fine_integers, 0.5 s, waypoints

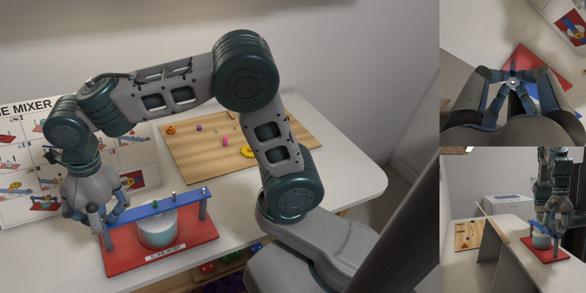R 340 452 136, 0 0 -100, -15 -99 0, 22, tips 0 -20 157, 21 0 157, 0 21 157, -20 0 157. Base. Camera -136 425 736, 66 -34 -66, -41 -91 6
33959,45205,13609,31295,-2285,-27,2174,0,-2018,15656,2079,0,15653,0,2056,15697,-1998,0,15686,0,0,0

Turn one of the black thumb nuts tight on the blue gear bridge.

33962,45230,13898,31311,-2278,-16,3563,0,-2727,15676,2799,0,15692,0,2848,15710,-2832,0,15732,1,4,1
